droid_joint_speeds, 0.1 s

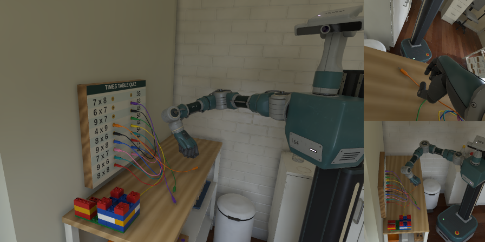R joints 78 72 -89 95 -69 96 76, 396 -348 87, -3 -21 -98, -65 75 -14, 10, tips 18 29 106, 17 65 107, 6 43 74, -10 40 66, -21 39 59. Torso joints 591. Base. Camera 667 543 511, -24 -93 -26, -97 24 5

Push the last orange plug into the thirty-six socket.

[-0.40, 0.05, -0.10, -0.38, 0.36, -0.35, 0.14, 0.89, 0.000, 0.000, 0.000, 0.000, 0.000, 0.000, 0.000, 0.000, 0.000, 0.000, 0.000, 0.000, 0.000, 0.000, 0.000, 0.000, 0.000, 0.000, 0.00]
